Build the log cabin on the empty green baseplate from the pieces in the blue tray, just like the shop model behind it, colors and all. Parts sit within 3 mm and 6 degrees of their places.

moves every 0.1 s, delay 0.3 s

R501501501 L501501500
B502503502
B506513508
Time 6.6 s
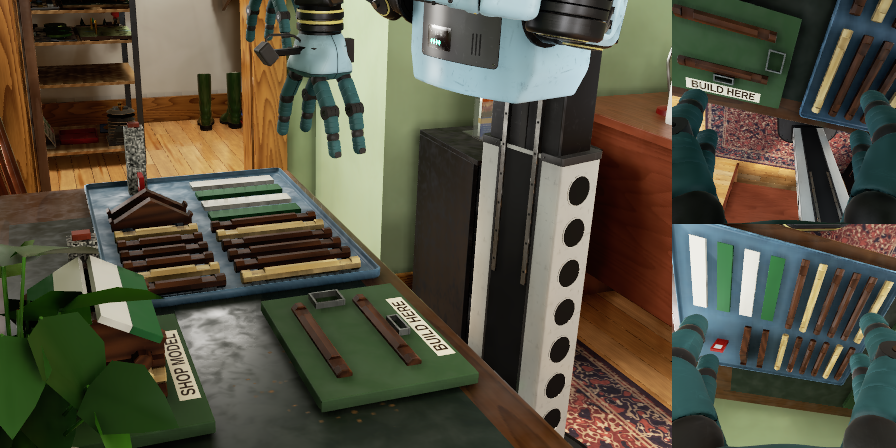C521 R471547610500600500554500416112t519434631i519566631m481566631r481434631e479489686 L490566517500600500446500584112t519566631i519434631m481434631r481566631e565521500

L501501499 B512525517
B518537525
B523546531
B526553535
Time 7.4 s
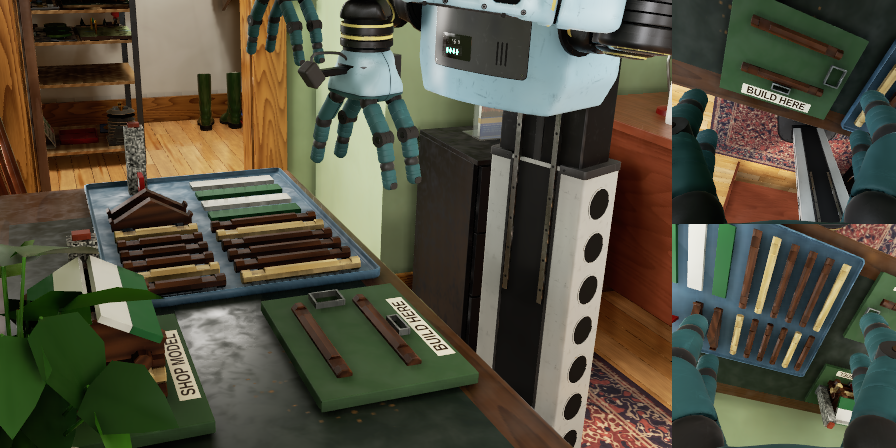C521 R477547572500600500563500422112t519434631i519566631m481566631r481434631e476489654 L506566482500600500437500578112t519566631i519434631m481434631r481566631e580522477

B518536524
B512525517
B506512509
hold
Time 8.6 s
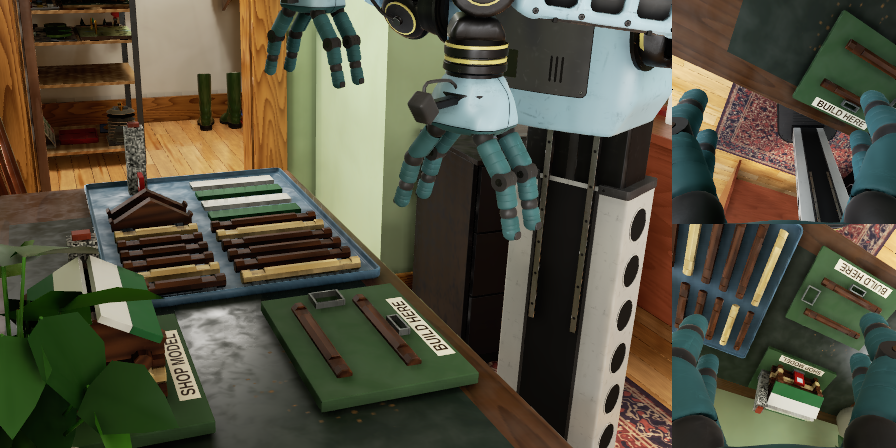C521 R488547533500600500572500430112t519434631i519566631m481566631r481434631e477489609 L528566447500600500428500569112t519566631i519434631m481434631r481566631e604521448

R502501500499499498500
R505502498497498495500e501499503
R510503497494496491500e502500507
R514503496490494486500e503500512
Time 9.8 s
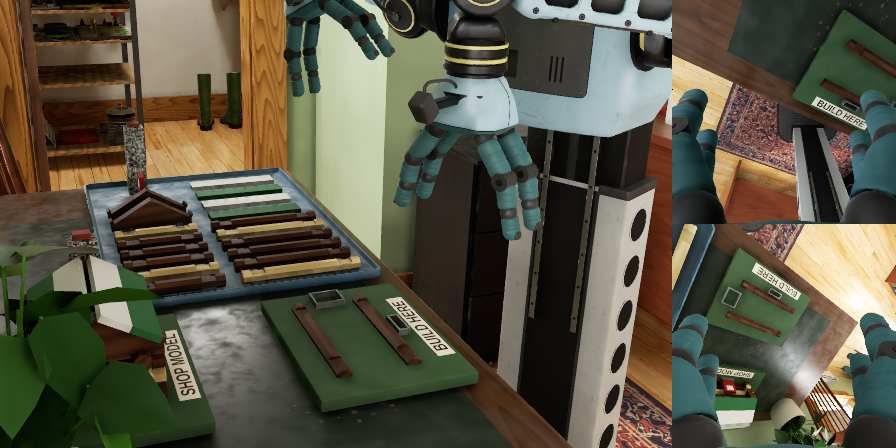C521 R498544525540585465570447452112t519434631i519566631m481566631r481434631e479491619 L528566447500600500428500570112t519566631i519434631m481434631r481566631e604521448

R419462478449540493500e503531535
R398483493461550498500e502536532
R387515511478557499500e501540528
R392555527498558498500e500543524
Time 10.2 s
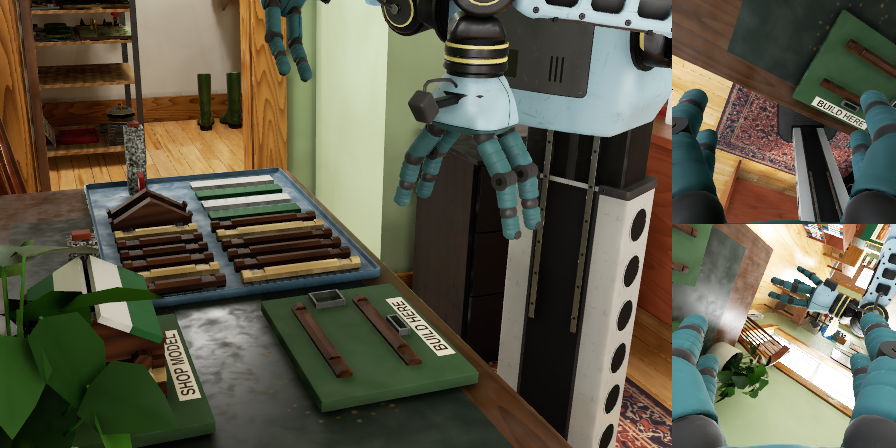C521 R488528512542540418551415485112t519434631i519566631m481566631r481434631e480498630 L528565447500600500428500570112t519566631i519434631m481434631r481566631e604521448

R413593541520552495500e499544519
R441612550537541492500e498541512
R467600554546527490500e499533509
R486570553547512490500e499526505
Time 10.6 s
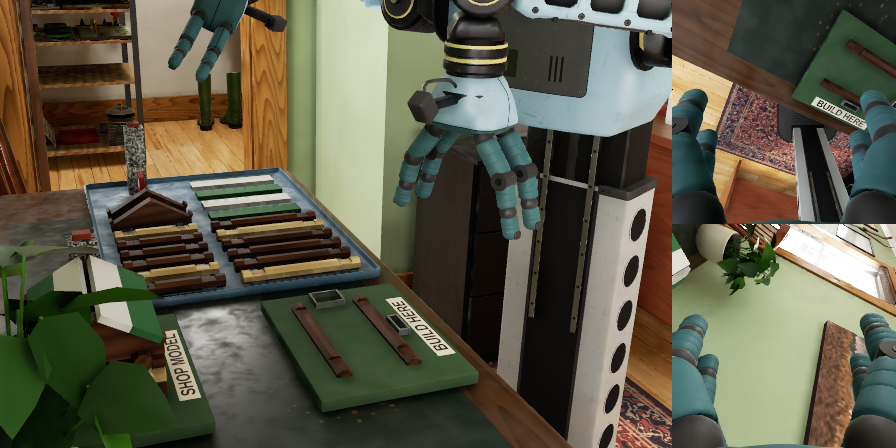C521 R451532514486516402539410480112t519434631i519566631m481566631r481434631e480510640 L528566447500600500428500570112t519566631i519434631m481434631r481566631e604521448

R498542547543500492500e497523502
R504525537537490494500e492524496
R506517527533482497500e487524489
R507512520531477499500
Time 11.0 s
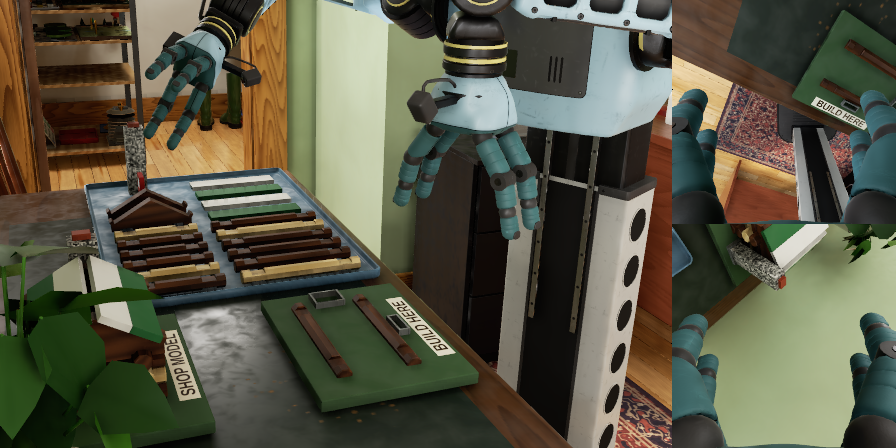C521 R437562531463558428519428433112t519434631i519566631m481566631r481434631e480522644 L528566447500600500428500570112t519566631i519434631m481434631r481566631e604521448

R509507516529473500500
R511503514528471500500
R513498514526470500500
R514492514525469500500
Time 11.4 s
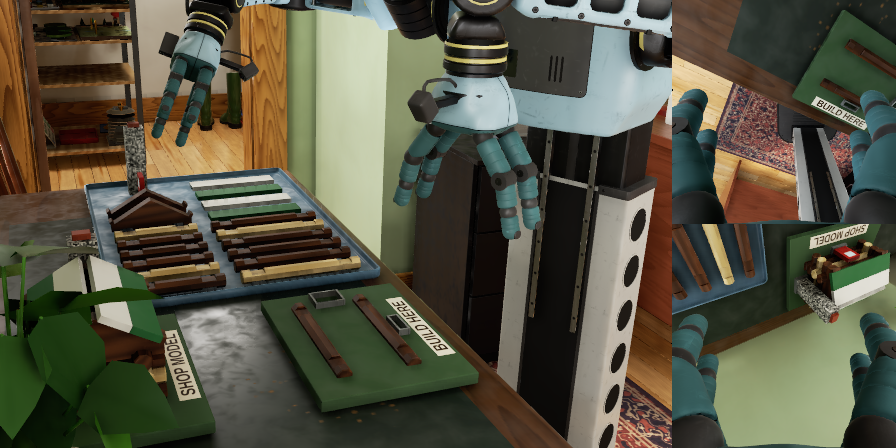C521 R439568541476582448531456416112t519434631i519566631m481566631r481434631e478528642 L528565447500600500428500570112t519566631i519434631m481434631r481566631e604521448

R513488515523470500500
R512485515522471500500e484500474
R510484516520474499500
R508482516518477499500
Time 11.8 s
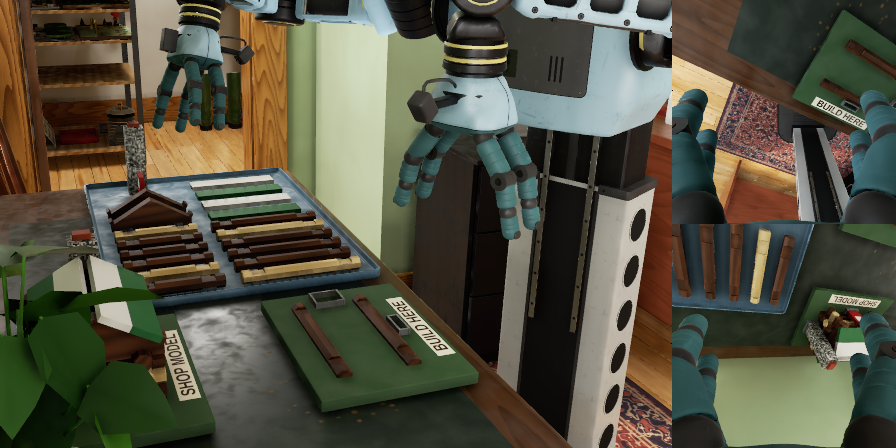C521 R443567545491594468559479422112t519434631i519566631m481566631r481434631e472534635 L528565447500600500428500570112t519566631i519434631m481434631r481566631e604521448

R507483515516480499500
R505484513513483499500
R504486511510487500500
R503490509507491500500e502459501 Le498498502
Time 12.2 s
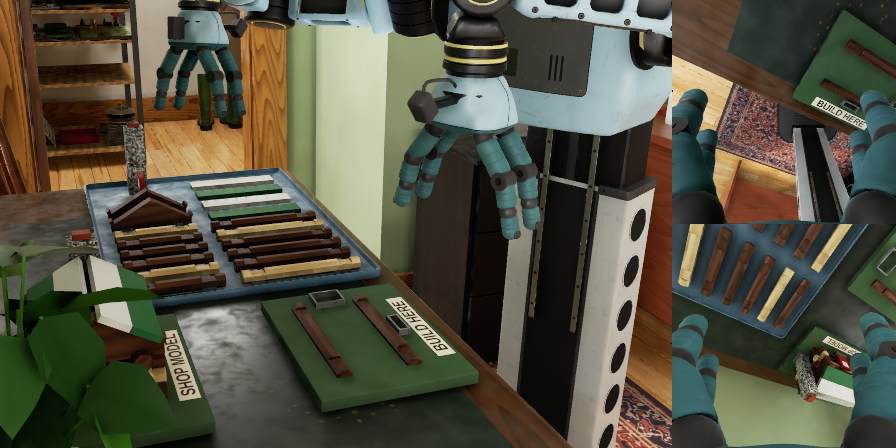C521 R446562551498599487579494439112t519434631i519566631m481566631r481434631e468534628 L528565447500600500428500570112t519566631i519434631m481434631r481566631e604521448

R502494506505494500500
R501496505
hold
hold
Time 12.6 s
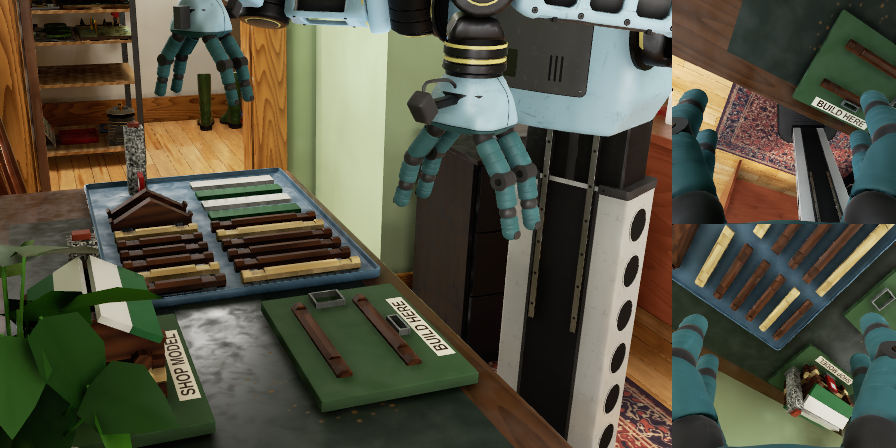C521 R447558553499600498588500452112t519434631i519566631m481566631r481434631e467533624 L528566447500600500428500570112t519566631i519434631m481434631r481566631e604521448

hold
hold
R501500500500501500500t500501500i500499500m500499500r500501500
R501499497500503500500t500512500i500488500m500488500r500512500 L503501499
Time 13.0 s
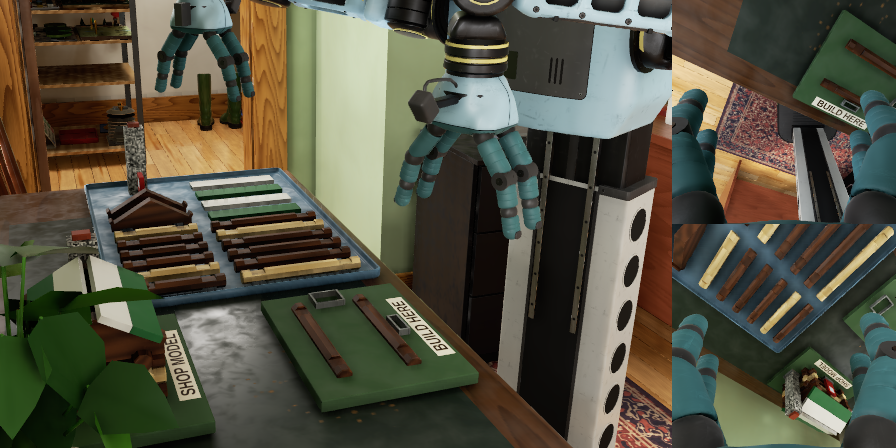C521 R447557555500600500588500453112t519434631i519566631m481566631r481434631e468525626 L528565447500600500428500570112t519566631i519434631m481434631r481566631e604521448

R500501494500506500500 L505501497
R497516486500511500500t500511500i500489500m500489500r500511500 L509501493
R494535478500517500500t500511499i500490499m500490499r500510499 L512501489
R492555472500522500500t500511500i500489500m500489500r500511500 L515501486
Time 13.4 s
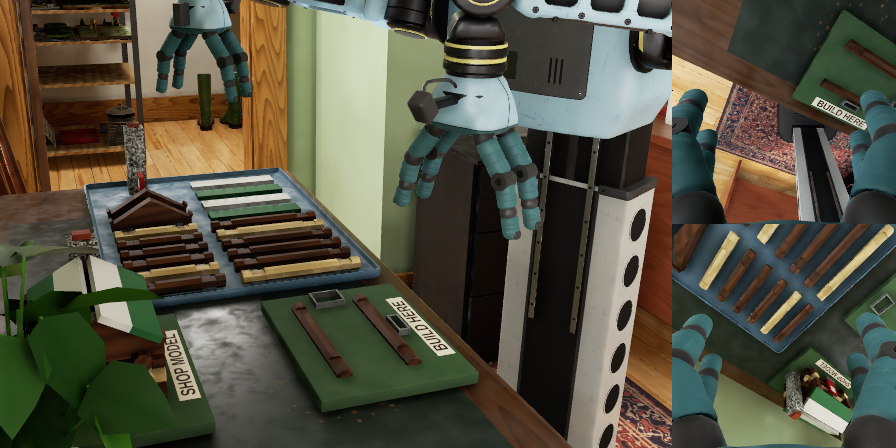C521 R447557554500600500587500451103t519441632i519560632m481560632r481440632e468524626 L528565447500600500428500570112t519566631i519434631m481434631r481566631e604521448

R492569469500524501500t500511500i500489500m500489500r500511500 L518501484
R492577469500525501500t500512500i500488500m500488500r500512500 L520501482
R493581469499525501500t500512500i500489500m500489500r500511500e491515471 L521501481
R493582469499525501500t500512500i500489500m500489500r500511500e491516466 L521501481
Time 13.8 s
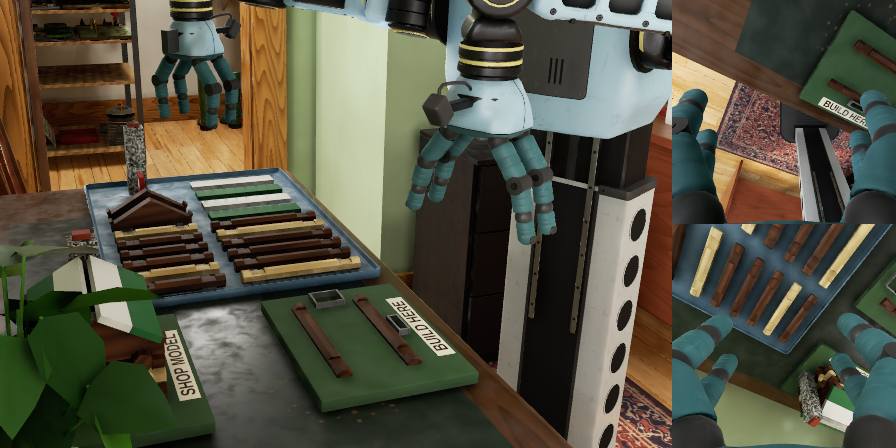C521 R445568547501600501577500436076t519455631i519547631m481547631r481453631e466525621 L531566443500600500428500570112t519566631i519434631m481434631r481566631e607521448

R493582470499525501500t500512500i500488500m500488500r500512500 L520502482
R492577472499524501500t500511500i500488500m500488500r500512500 L519502484
R493569474499522501500t500505500i500489500m500489500r500511500 L516501486
R495554480499517501500t500503500i500494500m500494500r500506500 L513501489
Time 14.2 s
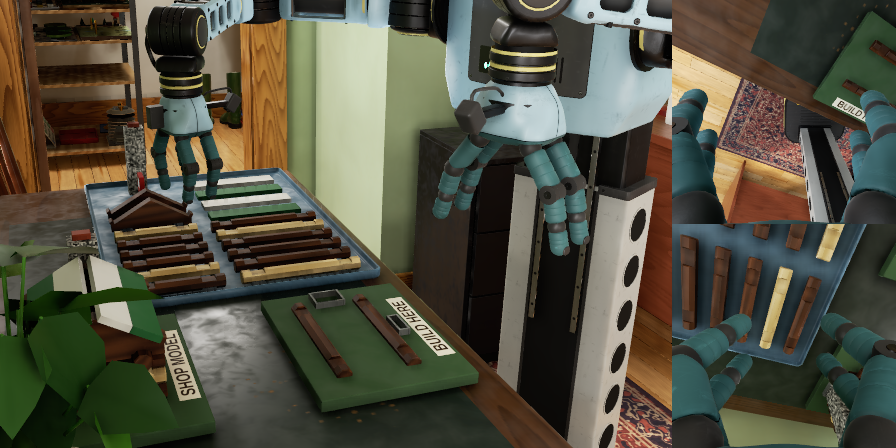C521 R442594537501600501556500417049t519469631i519534631m481534631r481466631e463530612 L538566437500600500428500570112t519566631i519434631m481434631r481566631e613522447

R497538486499511501500t500503499i500497499m500497499r500503499 L509501492
R499522493499506501500t500507499i500493498m500493498r500507498 L506501496
Rt500501500i500499500m500498500r500502500
hold
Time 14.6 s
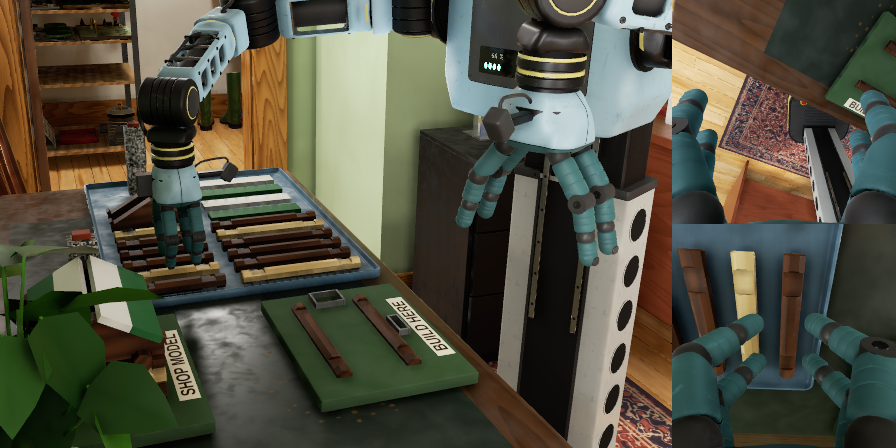C521 R439615529501600501536501407030t519477631i519523631m481523631r481477631e462538600 L542566432500600500428500570112t519566631i519434631m481434631r481566631e617523447

Rm500502501r500498501
Rt500498500i500501500m500501500
Rt500499500
hold
hold
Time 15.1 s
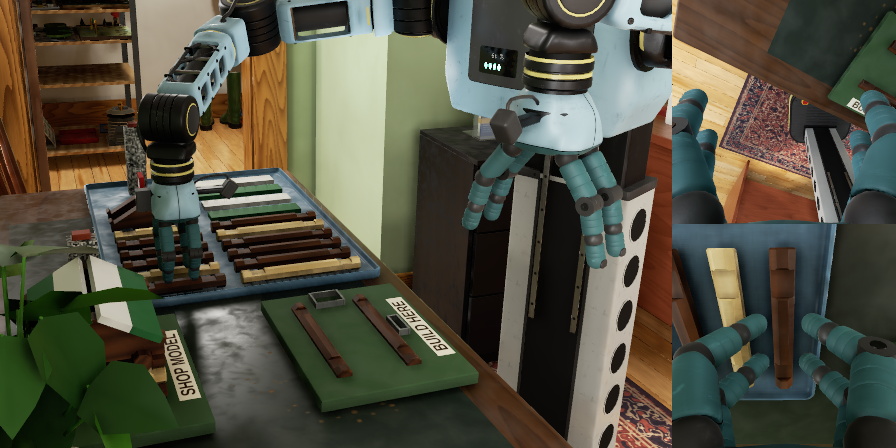C521 R439618528500600500533500406027t519479631i519522631m481521631r481479631e462540597 L543566432500600500428500570112t519566631i519434631m481434631r481566631e618523447

R501501501 L502501501
hold
hold
R501501501
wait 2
R500506501
R499512500
R499517500
R500518500
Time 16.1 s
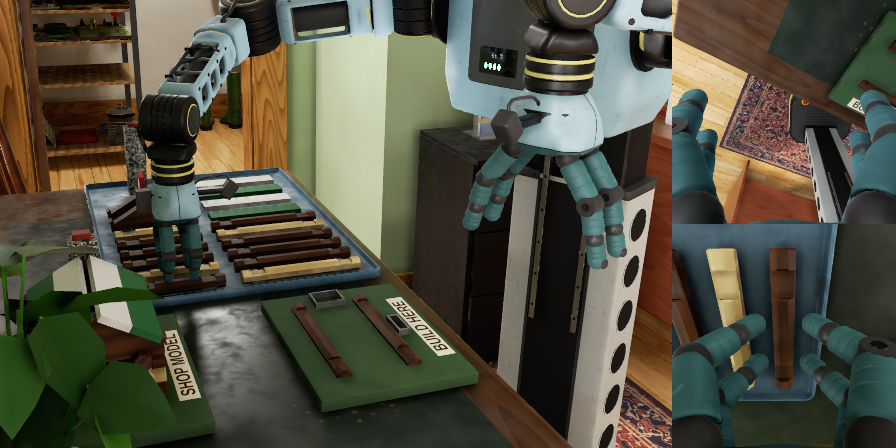C521 R439619528500600500533500406027t519478631i519522631m481521631r481479631e462540597 L543566432500600500428500570112t519566631i519434631m481434631r481566631e618523447

hold
R501507501
hold
hold
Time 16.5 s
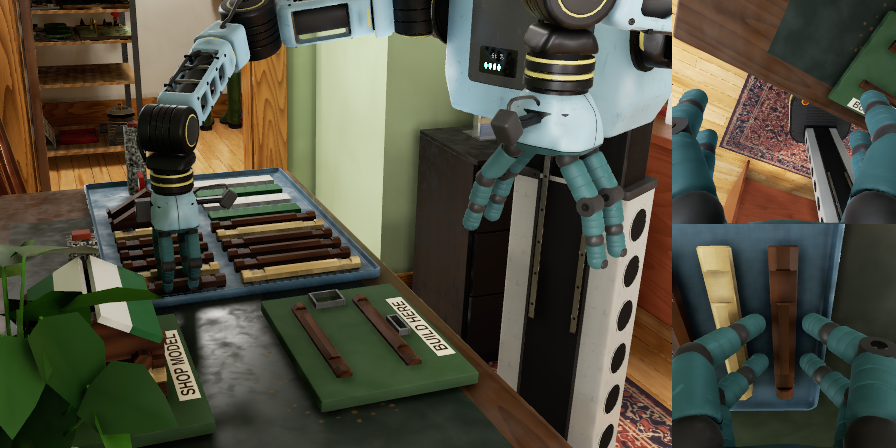C521 R439623528500600500533500405027t519478631i519522631m481521631r481479631e462542596 L543566432500600500428500570112t519566631i519434631m481434631r481566631e618523447

hold
Rt500505500i500495500m500495500r500506500
hold
Rt500505500r500506500
Rt500504500i500495500m500496500r500504500
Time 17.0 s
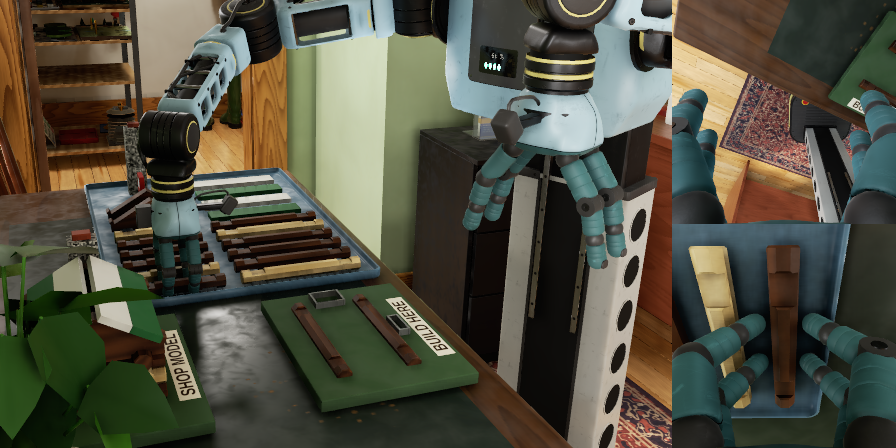C521 R439624528500600500533500406027t519478631i519522631m481521631r481479631e462543595 L543566432500600500428500570112t519566631i519434631m481434631r481566631e618523447

Rt500504499i500493498m500493498r500508497
Rt500510496i500484494m500484494r500517493
R501499500t500513494i500480491m500480491r500521490
R501493500t500510495i500483492m500482492r500518492
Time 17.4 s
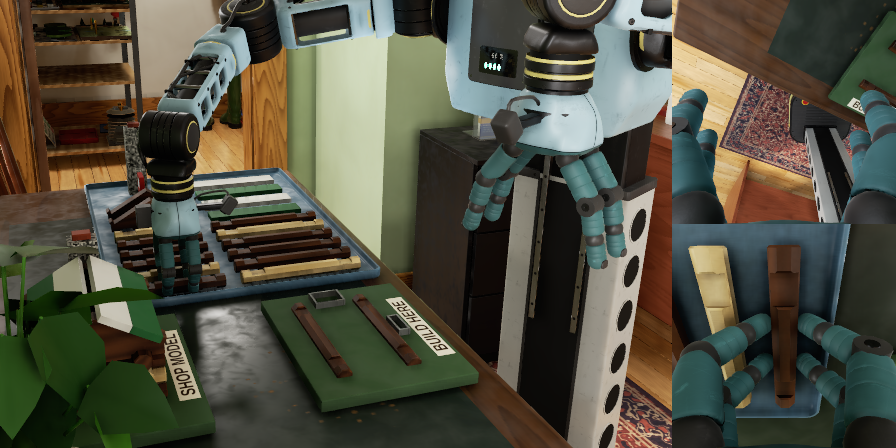C521 R439624528500600500533500406017t519484631i519517631m481517631r481484632e462543595 L543566432500600500428500570112t519566631i519434631m481434631r481566631e618523447

R502485499t500509496i500484493m500483493r500516493
R508479495e498487499
R518478487t500511496i500482492m500481492r500518492
R535481473i500481492m500480491r500519491
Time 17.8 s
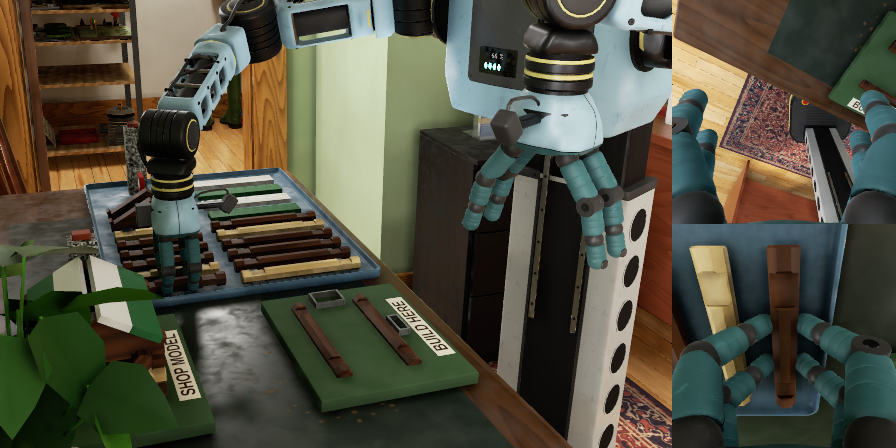C521 R439623527500600500533500406014t519485630i519516631m481516631r481486631e462543596 L543566432500600500428500570112t519566631i519434631m481434631r481566631e618523447

R550485461
R561490453 L501501501
R566493449e507498455
R568496448e511499449
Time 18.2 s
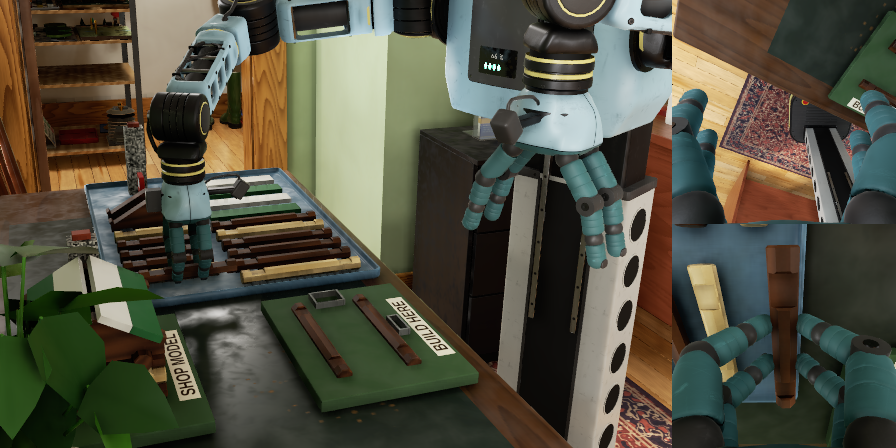C521 R445616522500600500533500405014t519485630i519515630m481516631r481486631e462539595 L543566432500600500428500570112t519566631i519434631m481434631r481566631e618523447

R568498447e516500445
R568499447e520502446
R569500447e526504443
R569501448e532505442
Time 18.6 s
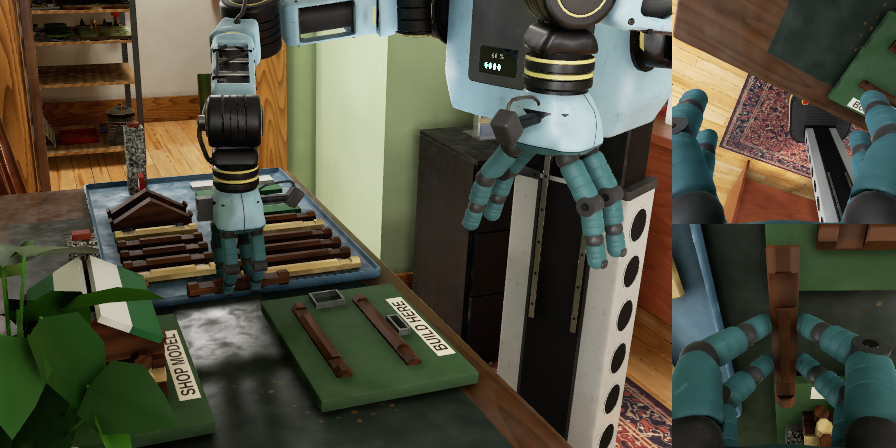C521 R466614506500600501533501405014t519485630i519515630m481516631r481486631e463539581 L543566432500600500428500570112t519566631i519434631m481434631r481566631e618523447

R568502448e538506443
R564504452e541507449
R557506457e542508456
R543508468e536507466
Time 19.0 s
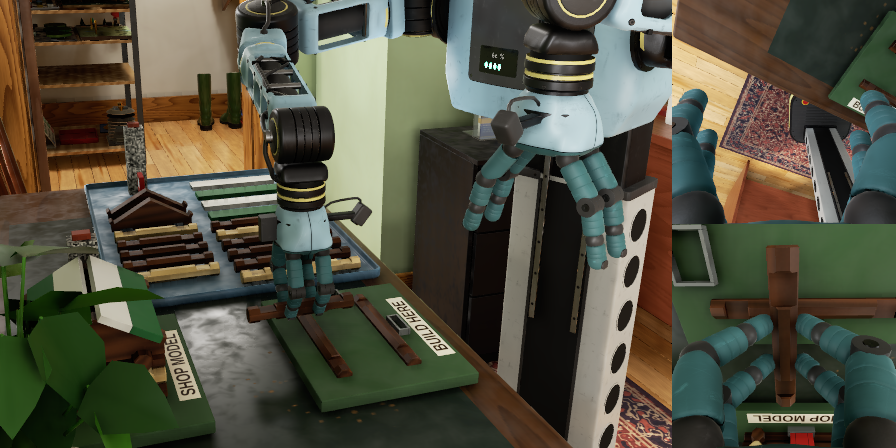C521 R488614488500600501533501405014t519485630i519515630m481516631r481486631e471541563 L543566432500600500428500570112t519566631i519434631m481434631r481566631e618523447

R529509479e526505478
R515508489 L500500502
hold
hold
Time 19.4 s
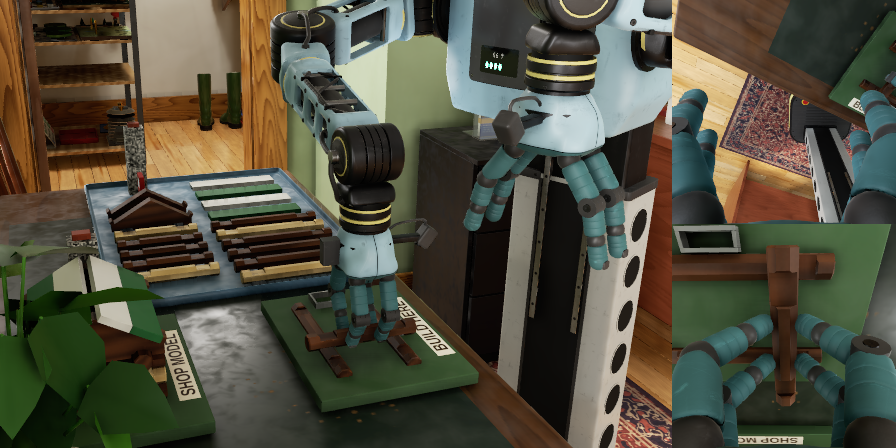C521 R505616474500600501533501405014t519485630i519515630m481516631r481486631e484544547 L544566431500600500428500570112t519566631i519434631m481434631r481566631e618523447

R500501501499500500500
hold
hold
hold
hold
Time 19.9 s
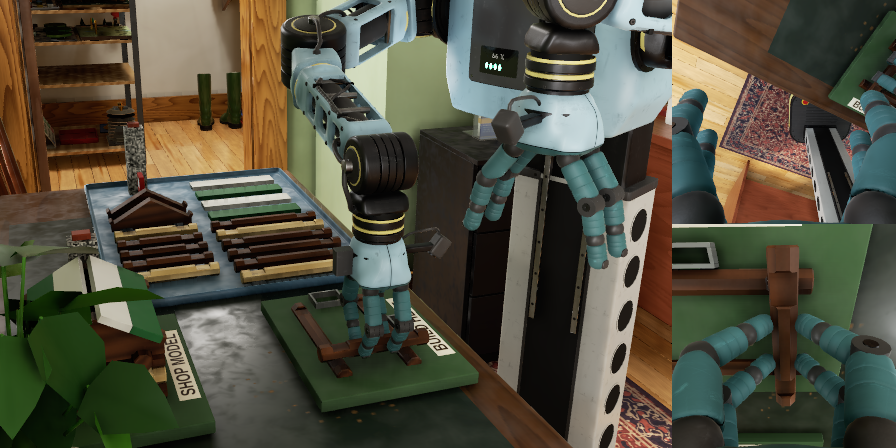C521 R508617472500600500533500405014t519485630i519515630m481516631r481486631e488545544 L544566432500600500428500570112t519566631i519434631m481434631r481566631e618523447

hold
R499500502
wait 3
R500502502499501500500
R500504503
R500507503
R500510502
R500510502
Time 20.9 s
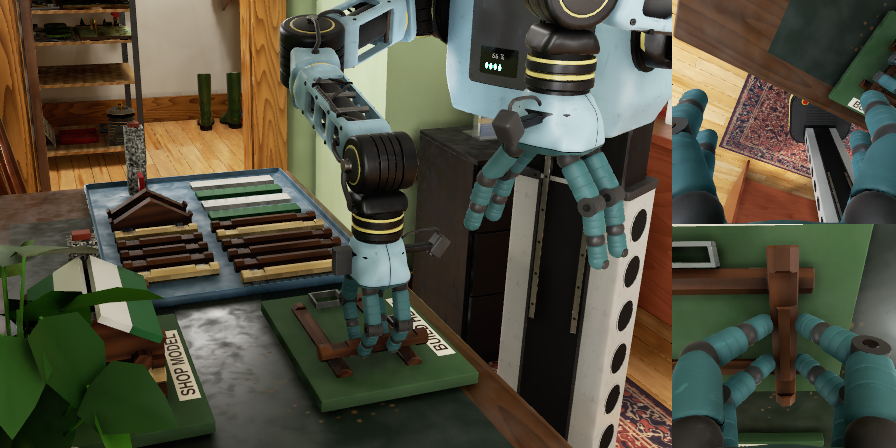C521 R508617472500600500532500405014t519485630i519515630m481516631r481486631e488545545 L544566432500600500428500570112t519566631i519434631m481434631r481566631e618523447

R500508501
R500505501
hold
hold
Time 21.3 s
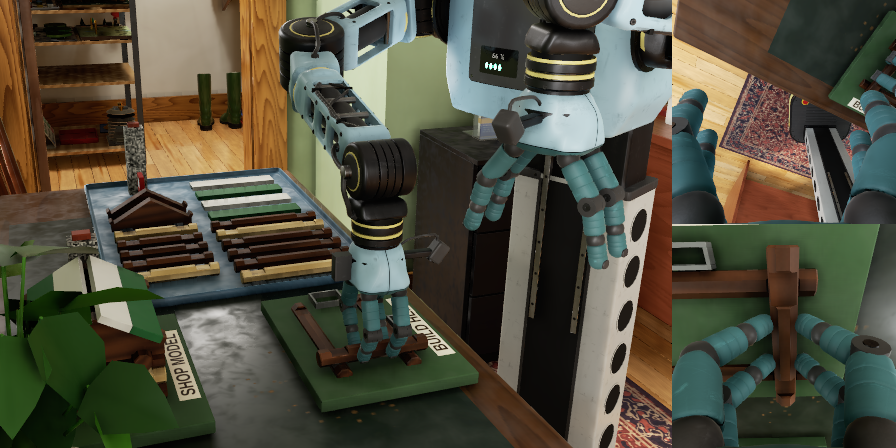C521 R508620473500600499532499405014t519485630i519515630m481516631r481486631e488546545 L544566432500600500428500570112t519566631i519434631m481434631r481566631e618523447

Rt500508497i500485494m500484493r500514494
Rt500503499i500495498m500495498r500505498
Rt500499500i500501500m500501500r500499500
Rt500497500i500503500m500503500r500497500
Rt500496500i500504500m500504500r500497500
hold
Rr500497500
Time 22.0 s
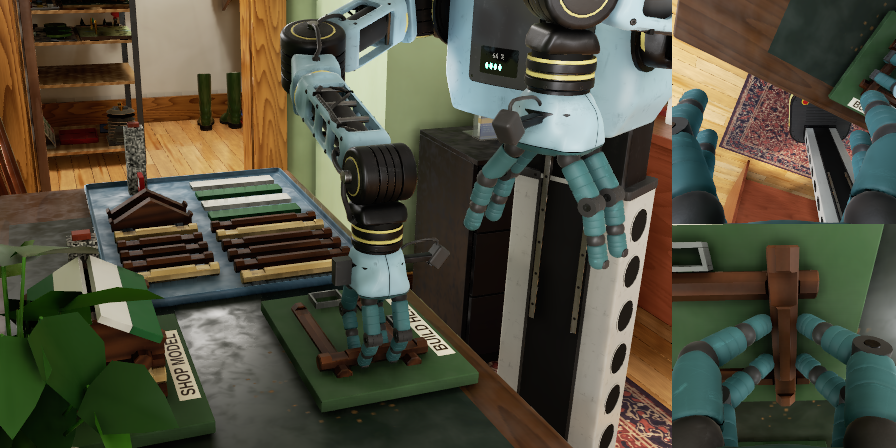C521 R508621473500600499532499405017t519484630i519517631m481517631r481484631e488547545 L544566432500600500428500570112t519566631i519434631m481434631r481566631e618523447

Rr500497500
R500499502t500499501i500501500m500501500
R500492502r500498500
R497483504t500499500
R487476514t500499500i500501500
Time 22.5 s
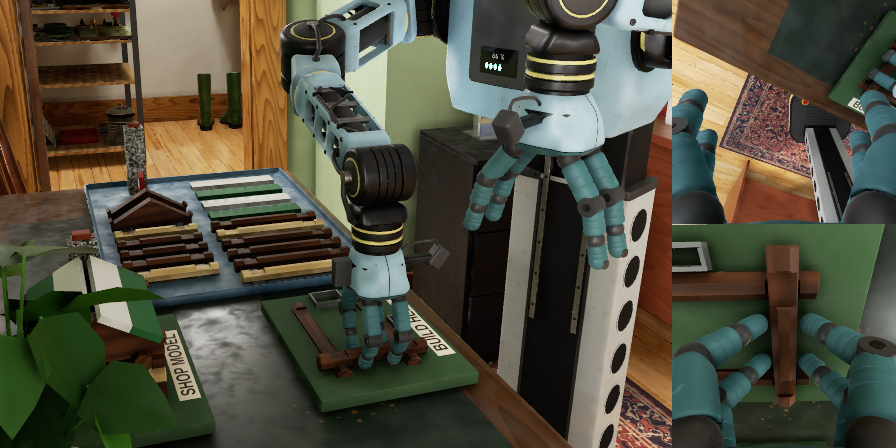C521 R508621473500600499532499405024t519480630i519520631m481521631r481480631e488547545 L544566432500600500428500570112t519566631i519434631m481434631r481566631e618523447

R474474527
R459478543e458482541
R449485555e455483552
R443493562e457485560
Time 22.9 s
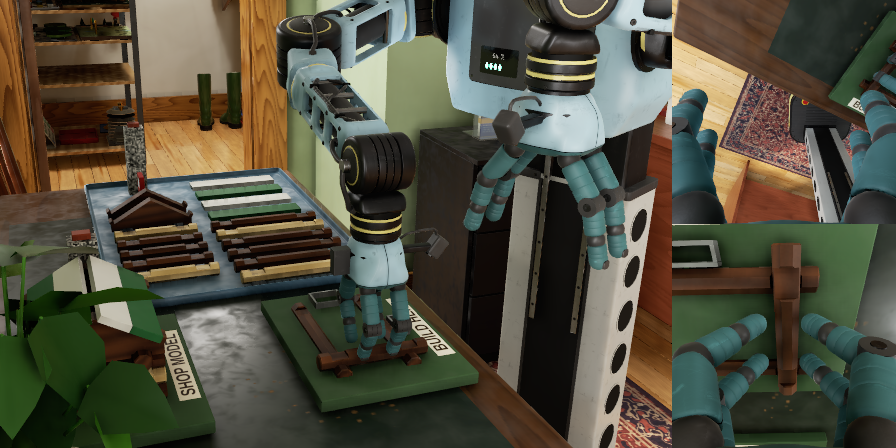C521 R507617474500600499532499405026t519479631i519521631m481521631r481479631e486545546 L544566432500600500428500570112t519566631i519434631m481434631r481566631e618523447

R441499566501500500500
R440502566
R440504566
R440505566e483495566
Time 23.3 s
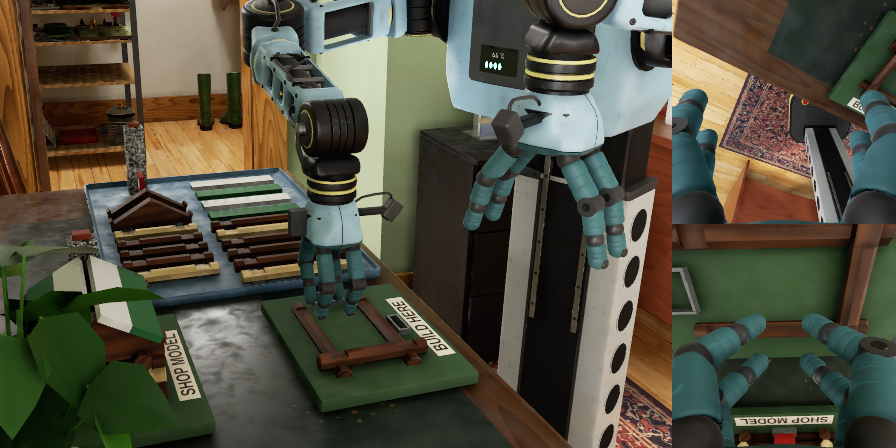C521 R492611489500600498532498405027t519479631i519522631m481521631r481478631e472540562 L544566432500600500428500570112t519566631i519434631m481434631r481566631e618523447

R439506567e489494565
R439506566e494492562
R438507565
R438507563
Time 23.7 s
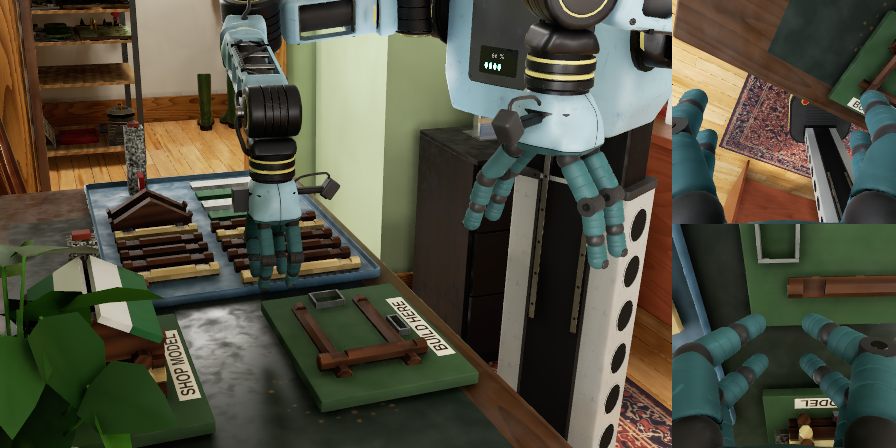C521 R473611509500600498532498405027t519479631i519522631m481521631r481478631e463538584 L544566432500600500428500570112t519566631i519434631m481434631r481566631e618523447

R438507562
R441509557501499500500
R446511550
R459513537
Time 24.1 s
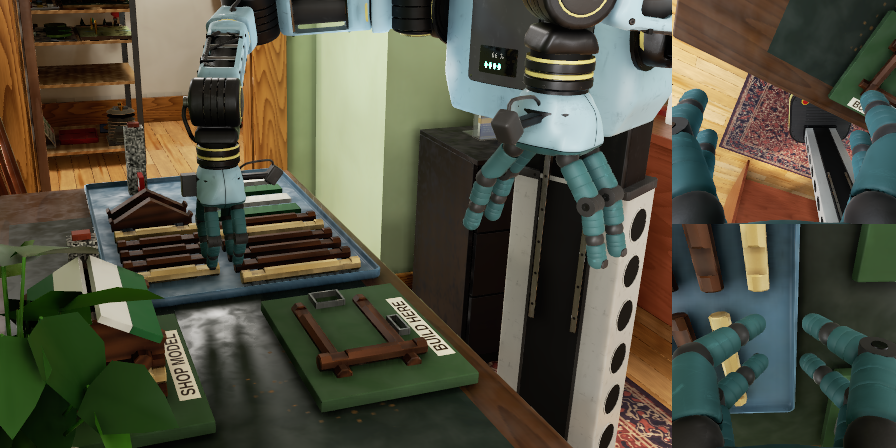C521 R453613530500600499532499405027t519479631i519522631m481521631r481478631e462537604 L544566432500600500428500570112t519566631i519434631m481434631r481566631e618523447

R473514523501500501500
R487511511
hold
hold
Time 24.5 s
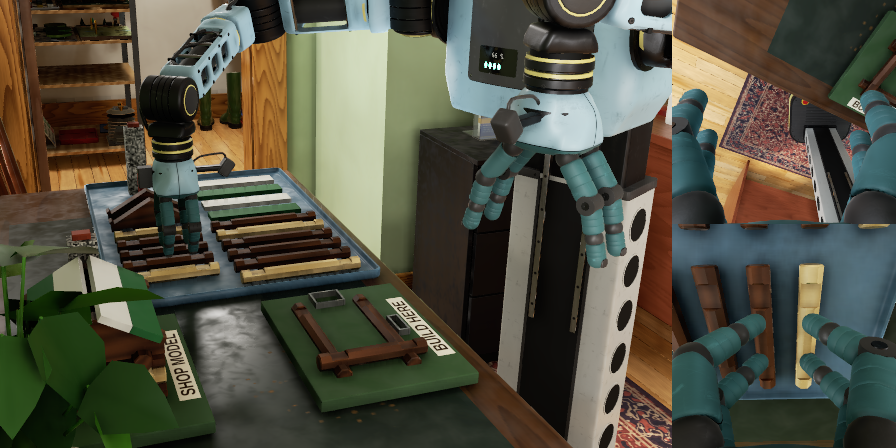C521 R435616546501600499533499406027t519479631i519522631m481521631r481478631e463537614 L543566432500600500428500570112t519566631i519434631m481434631r481566631e618523447

R501501501
hold
hold
hold
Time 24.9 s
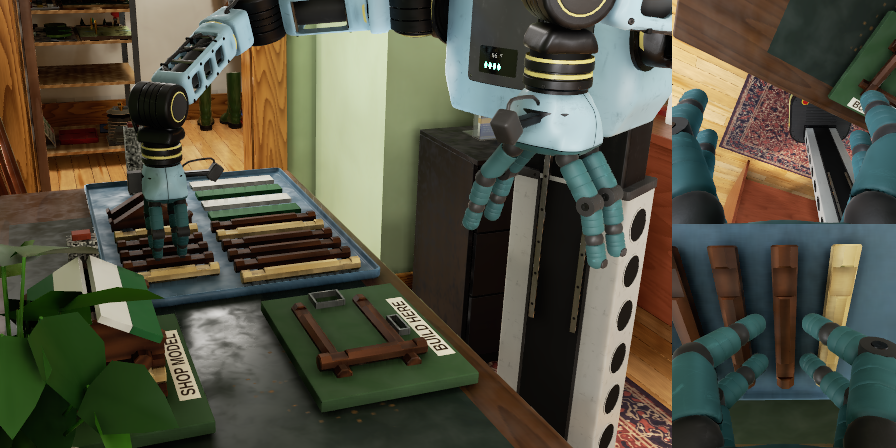C521 R431619549500600500533500405027t519479631i519522631m481521631r481478631e464538614 L543566432500600500428500570112t519566631i519434631m481434631r481566631e618523447

hold
R502500499
hold
hold
R501501500
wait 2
